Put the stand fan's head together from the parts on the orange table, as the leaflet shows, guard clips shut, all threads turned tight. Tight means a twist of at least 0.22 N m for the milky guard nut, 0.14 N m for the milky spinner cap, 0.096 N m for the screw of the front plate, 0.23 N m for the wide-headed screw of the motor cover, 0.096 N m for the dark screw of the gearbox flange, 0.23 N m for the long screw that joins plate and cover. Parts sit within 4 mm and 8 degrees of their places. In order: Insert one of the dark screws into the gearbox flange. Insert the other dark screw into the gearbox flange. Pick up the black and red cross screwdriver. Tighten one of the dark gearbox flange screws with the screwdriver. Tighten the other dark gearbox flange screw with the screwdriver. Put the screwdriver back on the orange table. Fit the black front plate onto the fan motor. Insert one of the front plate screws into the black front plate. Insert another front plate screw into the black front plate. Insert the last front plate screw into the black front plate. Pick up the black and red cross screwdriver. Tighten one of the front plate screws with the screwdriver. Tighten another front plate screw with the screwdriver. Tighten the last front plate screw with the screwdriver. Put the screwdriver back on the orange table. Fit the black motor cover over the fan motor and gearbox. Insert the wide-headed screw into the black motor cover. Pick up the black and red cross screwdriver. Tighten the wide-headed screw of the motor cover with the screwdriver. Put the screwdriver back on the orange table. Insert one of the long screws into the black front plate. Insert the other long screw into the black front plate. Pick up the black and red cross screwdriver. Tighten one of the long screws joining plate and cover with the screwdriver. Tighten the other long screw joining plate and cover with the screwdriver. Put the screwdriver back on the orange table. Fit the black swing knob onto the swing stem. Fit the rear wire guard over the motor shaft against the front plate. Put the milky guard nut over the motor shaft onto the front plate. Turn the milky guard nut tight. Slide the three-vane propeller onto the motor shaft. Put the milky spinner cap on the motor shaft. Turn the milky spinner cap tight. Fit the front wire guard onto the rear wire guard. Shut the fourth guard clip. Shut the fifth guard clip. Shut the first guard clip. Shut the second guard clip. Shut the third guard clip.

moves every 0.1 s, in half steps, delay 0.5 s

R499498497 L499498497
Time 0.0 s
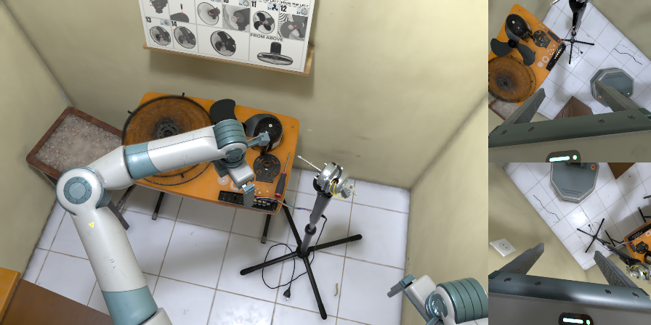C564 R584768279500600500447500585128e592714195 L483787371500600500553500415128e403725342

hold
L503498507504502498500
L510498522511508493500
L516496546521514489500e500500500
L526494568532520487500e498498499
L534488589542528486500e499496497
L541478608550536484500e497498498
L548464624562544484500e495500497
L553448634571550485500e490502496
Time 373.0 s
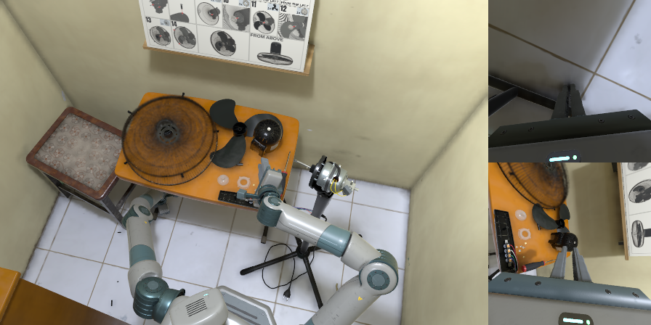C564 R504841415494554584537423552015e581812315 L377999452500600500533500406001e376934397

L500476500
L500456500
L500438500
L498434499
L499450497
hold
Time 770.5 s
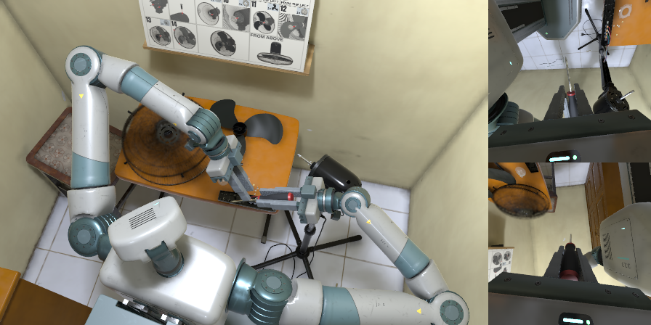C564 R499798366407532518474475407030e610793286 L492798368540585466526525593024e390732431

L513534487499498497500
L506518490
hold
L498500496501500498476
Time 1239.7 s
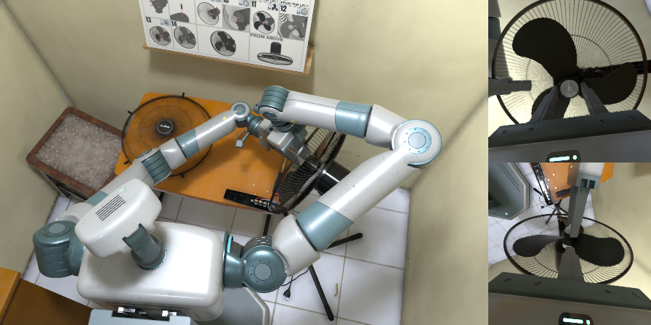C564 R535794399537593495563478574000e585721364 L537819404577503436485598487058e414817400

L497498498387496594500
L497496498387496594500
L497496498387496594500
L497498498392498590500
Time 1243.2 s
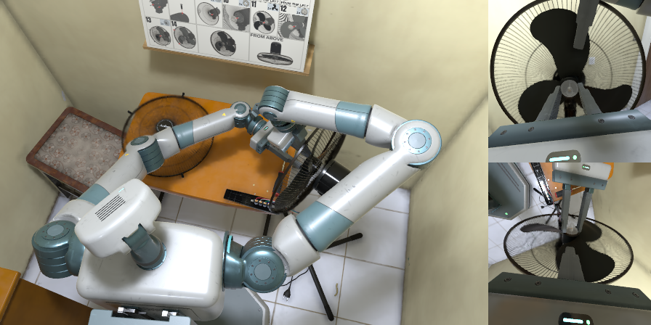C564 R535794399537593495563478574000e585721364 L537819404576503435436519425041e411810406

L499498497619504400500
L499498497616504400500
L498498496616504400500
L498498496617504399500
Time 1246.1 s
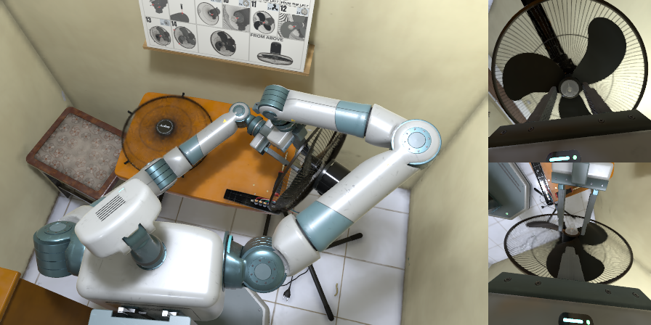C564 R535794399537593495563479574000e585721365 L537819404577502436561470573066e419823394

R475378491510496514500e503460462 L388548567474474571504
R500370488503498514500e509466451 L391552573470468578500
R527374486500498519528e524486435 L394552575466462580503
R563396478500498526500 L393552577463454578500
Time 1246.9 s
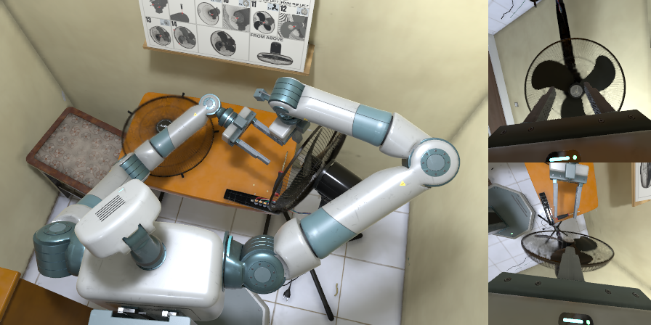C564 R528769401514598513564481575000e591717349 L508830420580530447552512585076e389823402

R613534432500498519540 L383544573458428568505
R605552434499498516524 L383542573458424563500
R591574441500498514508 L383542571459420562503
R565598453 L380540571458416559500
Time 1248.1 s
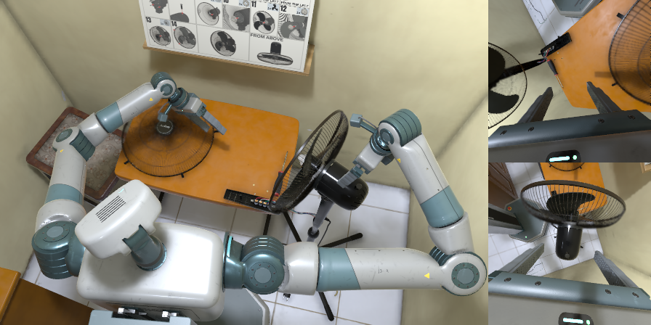C564 R566785380485598513565500576128e607757301 L458850454552584486423554534087e354801412

L380524552480388539500
L381520551486388538500
L382520549488388538500
R499498497 L394532542492396532500
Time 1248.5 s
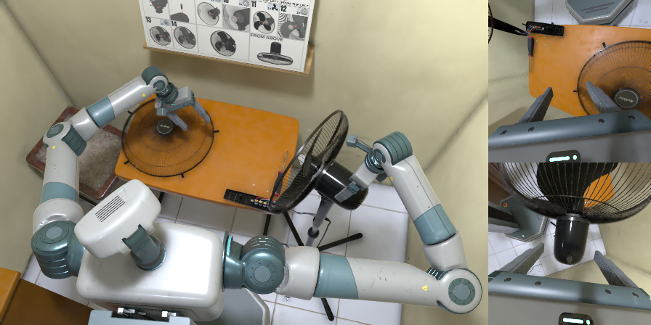C564 R567803378485598513565500576128e607764294 L439855464534594494408532477087e350796413

L408550534494410529500
L437570522497438520500
L465580511
L485564502
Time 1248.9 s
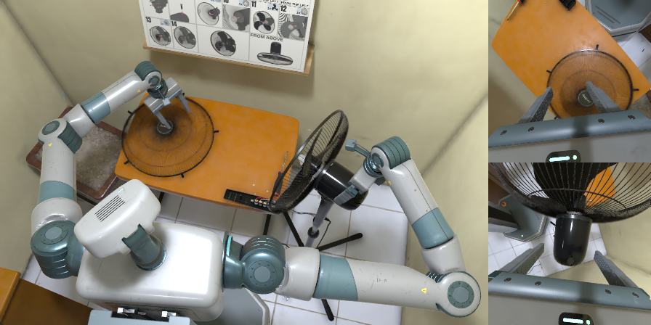C564 R567805378485598513565499576128e606764293 L421859472516599499434510425087e349793414

hold
hold
hold
hold
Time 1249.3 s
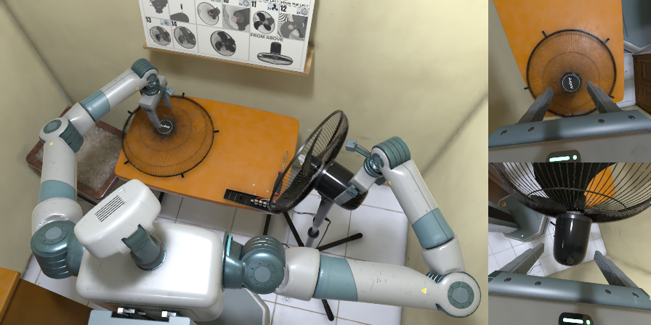C564 R568805378485598513565499576128e606764293 L408867478501600499474500403087e351795414

hold
hold
hold
R496498500
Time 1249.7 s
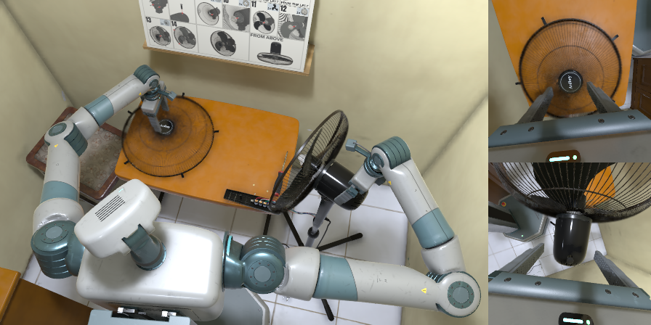C564 R568805378485598513565499576128e606764293 L406874478500600500477500403087e352797413

hold
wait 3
R494524501 L500520496
R490548505 L501540494500498500500
R486570508 L500558493
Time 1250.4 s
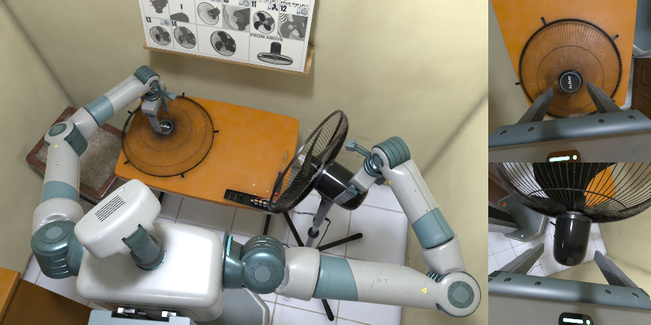C564 R567805378485598513565499576128e606764293 L406874478500600500477500403087e352797413

R486576508 L500558496
R486572508 L499550497
R487560506 L499536497
R491540504 L497520498
hold
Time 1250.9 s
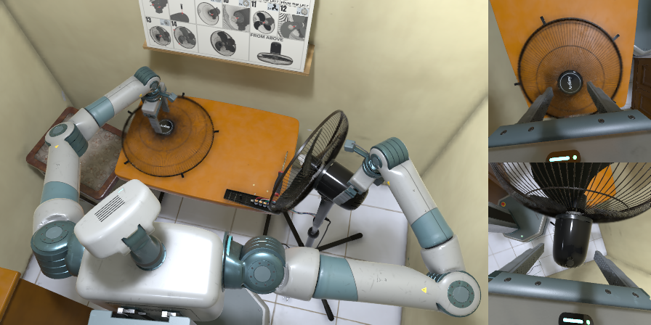C564 R567810379485598513565500576128e606764293 L407878478500600500477500403087e353799412

hold
R498500499
hold
hold
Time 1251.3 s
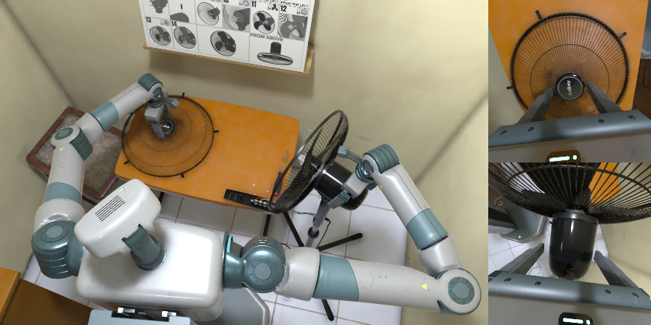C564 R565821381485598513565500576128e606764293 L407885478500600500478499403087e355802412

R498498499500500500460 L499504497500500500460
R498498499500500500460 L498504496500500500460
R498498499500500500460 L498504496500500500460
R493498496500498500490 L498504496500500500490
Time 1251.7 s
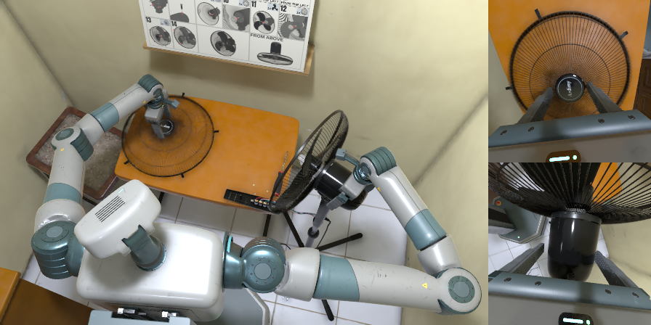C564 R565823381485598513565499576128e606764293 L407886478500600500478500403087e355802412

R493496496500498500490 L498504496500500500490
R493496496500498500490 L498504496500500500490
hold
hold
hold
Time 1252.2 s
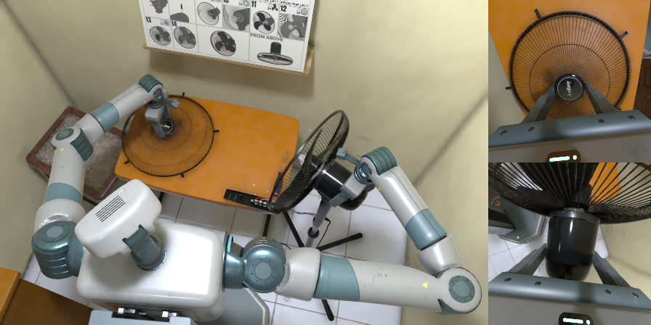C564 R565823381486598513565499576108e606764293 L407885478500600500478500403077e355802411

hold
R495496497 L498488496
L498468496
R497496498 L500446493503504499500
L502428489506510499500
L503422476509522496500
L506424464513530494500
L505428454514536492500
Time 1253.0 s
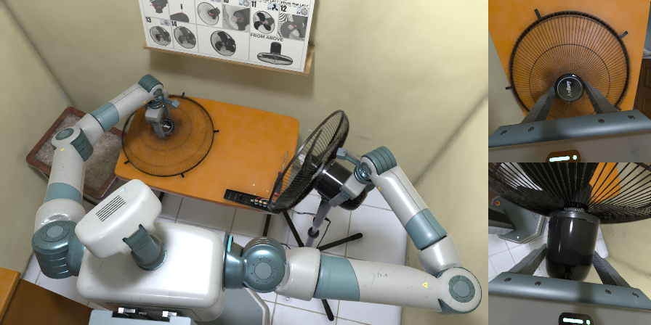C564 R565823381486598513565499576108e606764293 L407885477500600500478500403077e354802411

L507430450517540492500
L510432450516540489500
L512434451517540487500
L515438450517540487500
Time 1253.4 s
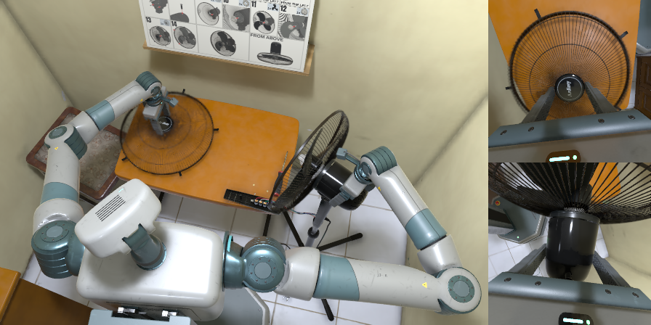C564 R565823381486598513565499576108e606764293 L407875476501600503471503404077e347798411

L518442452517538485500
L520444453515538483500
L520448456516538482500
L522450457514536481500
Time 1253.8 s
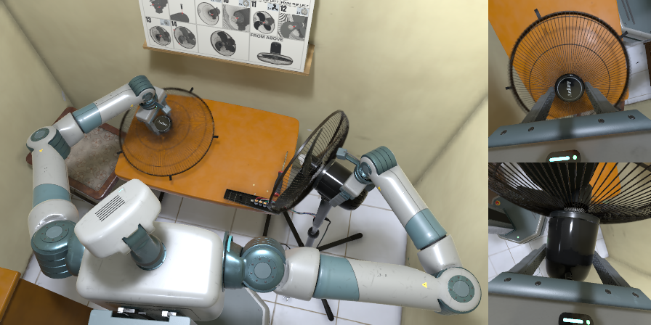C564 R565823381486598513565499576108e606764293 L409865468507599512452514414077e336796407

L524452458515536479500
L524450458514536478500
L524452458515536479500
L525452457514536478500
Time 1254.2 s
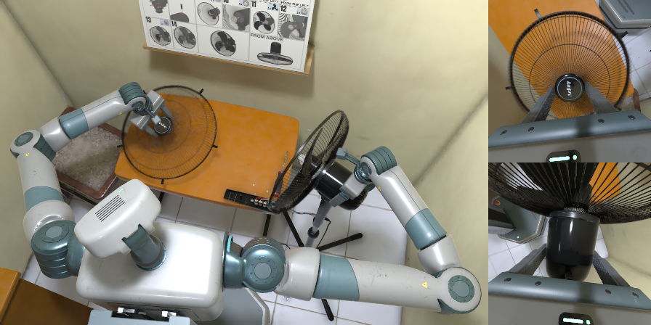C564 R565823381486598513565499576108e606764293 L412856461518597518436526427077e327794402

L526454458514534478500
L528456459512534477500
L531456462513534475500
L532456464511534474500
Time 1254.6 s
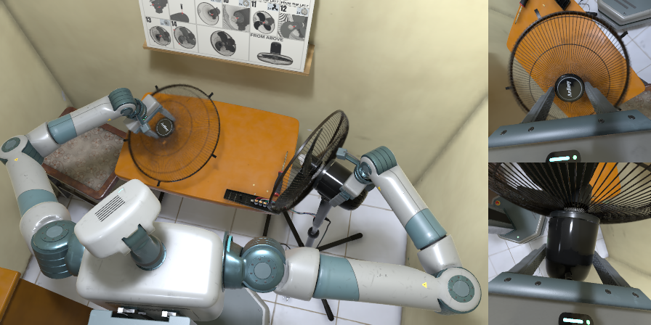C564 R565823381486598513565499576108e606764293 L416849455533592521427539444077e319793398

L535458463509534475500
L537460467507532474500
L535462470506530475500
L525472478505522480500
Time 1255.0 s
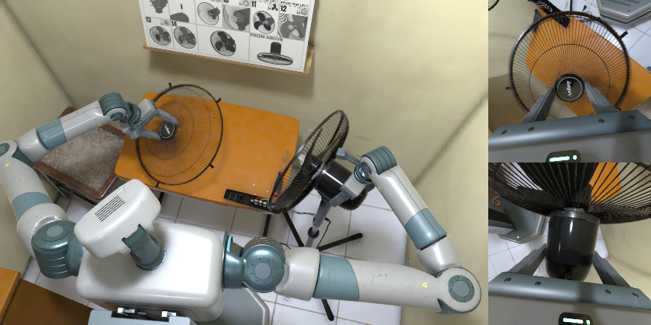C564 R565823381486598513565499576108e606764293 L421842448547586520423551462077e314793393

hold
hold
hold
hold
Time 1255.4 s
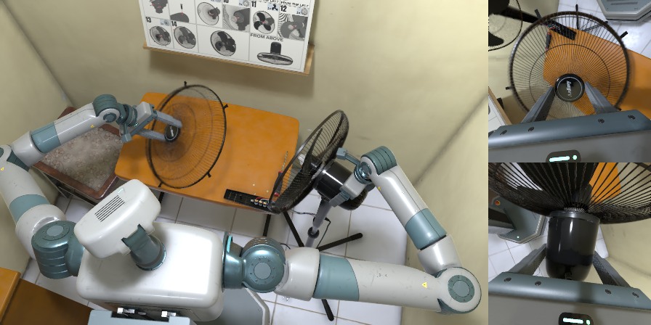C564 R565823381486598513565499576108e606764293 L427836443562578513425563480077e312795391

hold
hold
hold
L498500496
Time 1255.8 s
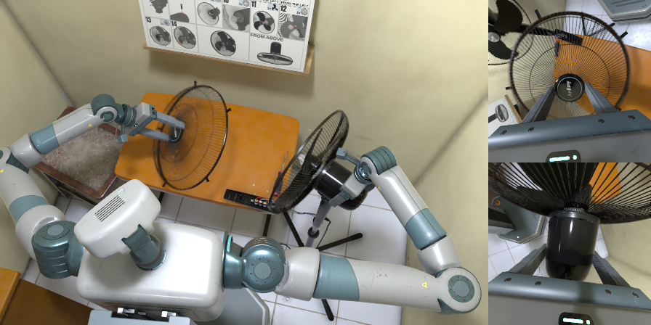C564 R565823381486598513565499576108e606764293 L429834441567573510428568486077e312795390

hold
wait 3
L512486489501510491500
L526476481502520482500
L539470475501528475500
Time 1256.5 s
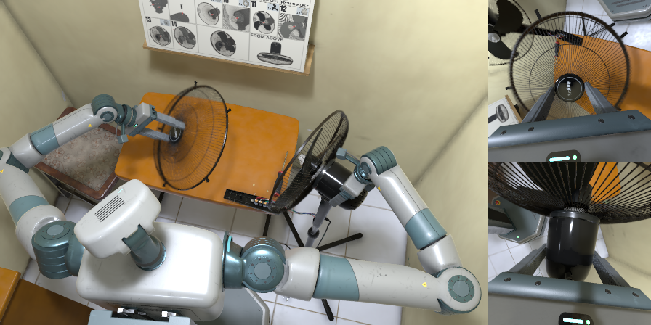C564 R565823381486598513565499576108e606764293 L429834441568573510428568486077e312796390

L544468475501530472500
L545468476500530469500
L548466476500530469500
L548468476499530471500
L551468475499530471500
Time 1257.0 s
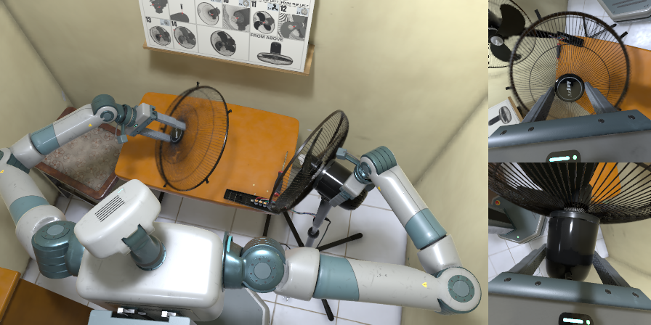C564 R565823381486598513565499576108e606764293 L432833439572570506431572491077e313797390

L555470476499530471500
L560470476497530470500
L563472478496530472500
L568472481495528471500
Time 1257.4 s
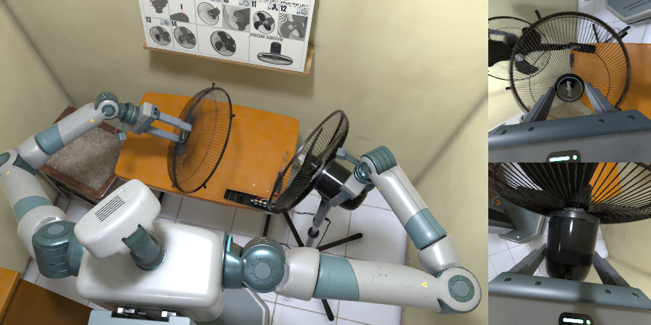C564 R565823381486598513565499576108e606764293 L439828436581558492442582502077e317802391

L577476482492528471500
L585478485491528473500
L591480486489528472500
L597482488488528474500
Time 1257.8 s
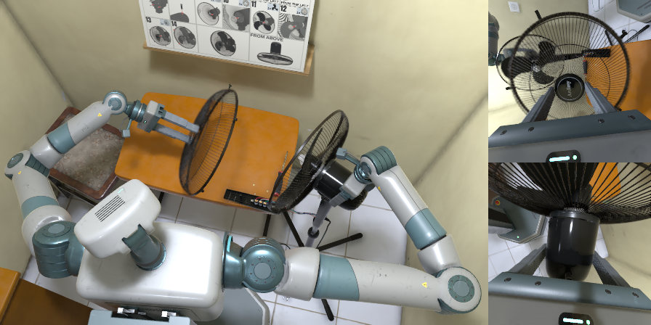C564 R565823381486598513565499576108e606764293 L448824432587545477456589509077e326808395

L603482486488526474500
L607484487489524476500
L611486484489522479500
L614488484490520482500
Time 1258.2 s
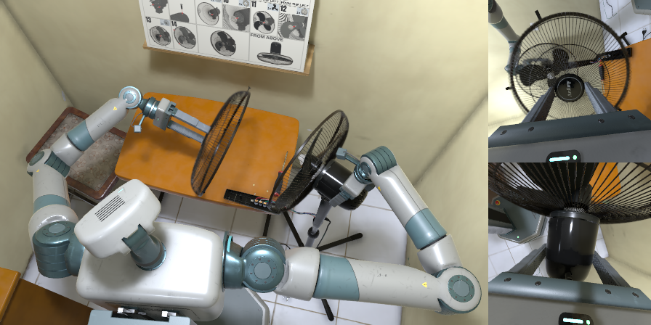C564 R565823381486598513565499576108e606764293 L461821430587530462472595511077e342814400

L615492482492516486500
L617494483493512489500
L615496482495510490500
L609496483494508491500
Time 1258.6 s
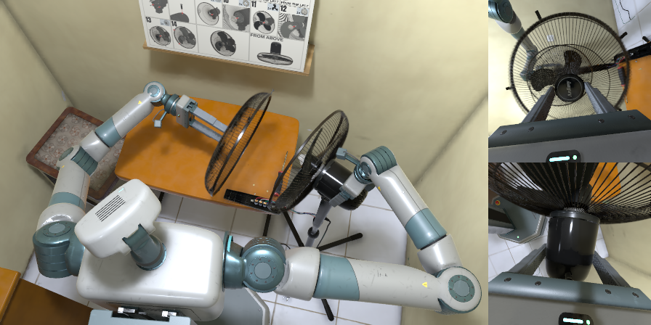C564 R565823381486598513565499576108e606764293 L477819428584516447486599508077e363818404

L579496486495506492500
L544496490
hold
hold
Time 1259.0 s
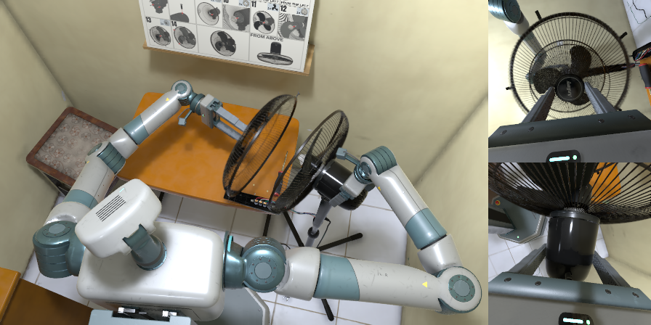C564 R565823381486598513565499576108e606764294 L496818426579507439494600504077e384817407

hold
hold
hold
hold
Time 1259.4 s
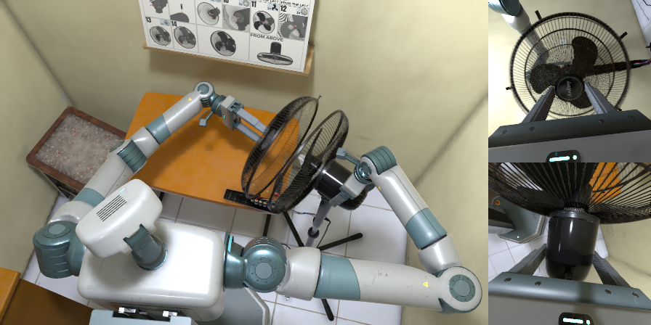C564 R565823381486598513565499576108e607763294 L508818424577503436498600502077e395815407

L498494499
hold
hold
L497494498
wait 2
L517496492498504499500
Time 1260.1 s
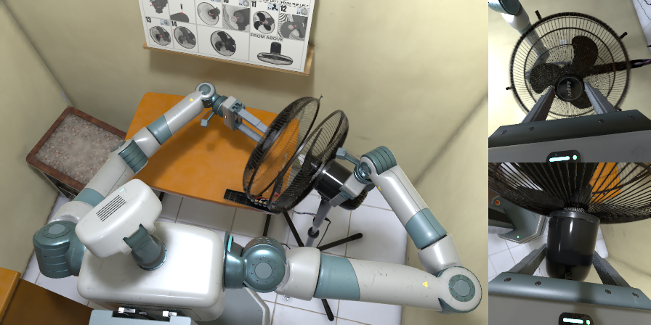C564 R565823381486598513565499576108e607764294 L509818424577503437498600502077e396815407

L536496487498506499500
L552496481
L554496475500504500500
L547496470
L538496469
L525496478
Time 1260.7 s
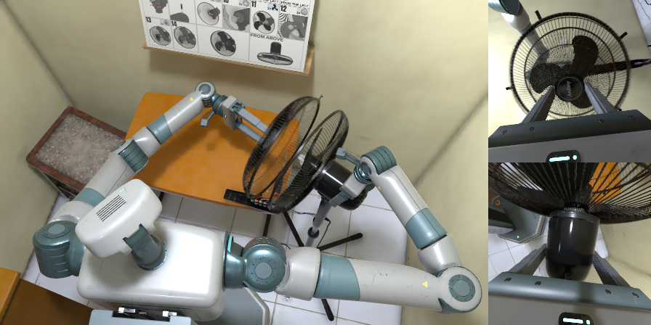C564 R565823381486598513565499576108e607764293 L510818424577503436498600502077e399814407

L512496484499500497500
hold
L498496496
hold
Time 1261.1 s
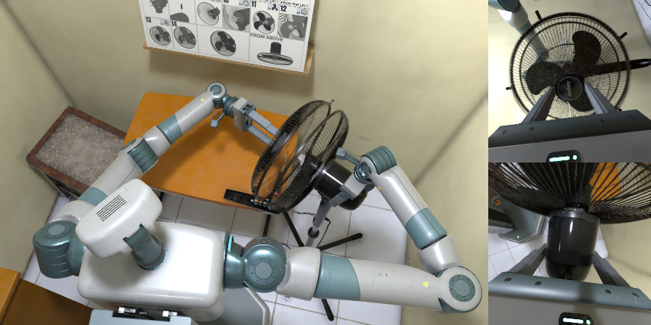C564 R565823381486598513565499576108e607763294 L518818421575503434498600502077e405813406

hold
L508496491
L517496485
L522496480
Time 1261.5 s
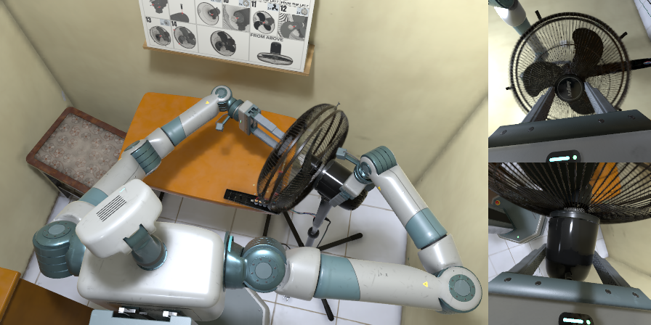C564 R565823381486598513565499576108e607763294 L521818418575503434498600502077e407813405

L519496481
L515496483
L512498484
hold
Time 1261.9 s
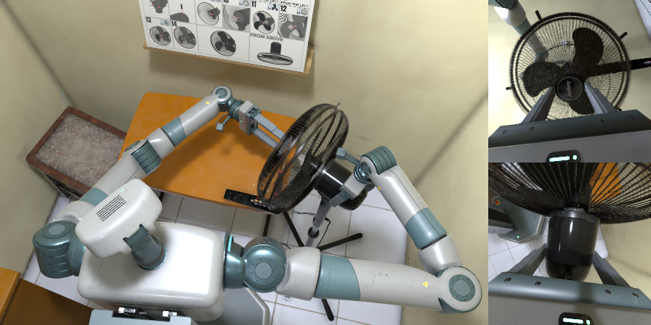C564 R565823381486598513565499576108e607763294 L522818418575503434498600502077e407813405

hold
hold
R494498499 L507498488
R493498500 L510498485
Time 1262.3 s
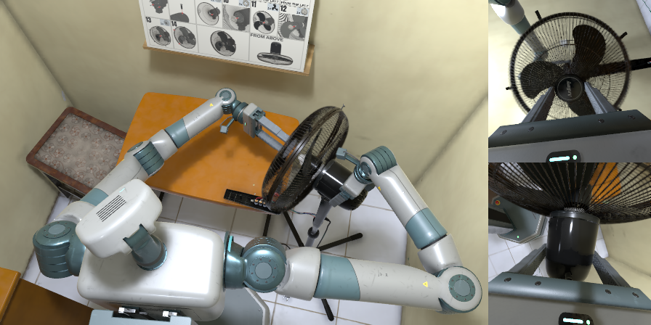C564 R565823381486598513565499576108e607764294 L524818416575502434499600502077e409814404

hold
R492496502 L513498482
hold
hold
R491498504 L514498481
R489498503 L515498479500502500500
R488496504 L517500477
L518500476
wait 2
L513498480
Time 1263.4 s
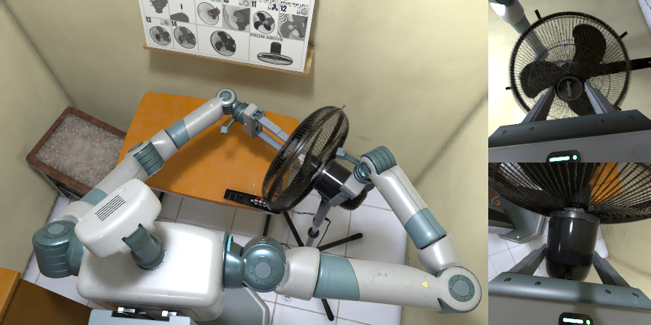C564 R565823381486598513565499576108e606764293 L525818416575502434499600502077e409814404

R492498502 L507498485
R493498500 L504498490
R494498499 L500496493
R497498498 L498496496
L496496500
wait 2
